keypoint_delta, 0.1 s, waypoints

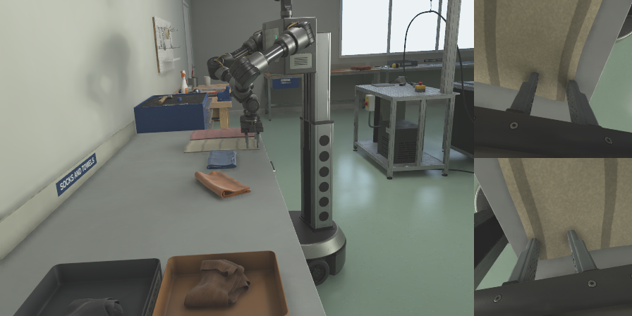R 51 486 2131, -1 100 0, -100 -1 1, 40. L 54 486 1933, 0 100 0, 100 0 -2, 40. Base. Camera 1321, -1 27 96, 100 5 0

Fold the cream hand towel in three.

R495503500494500500510501500 L496503499492500502508500500 B500500500
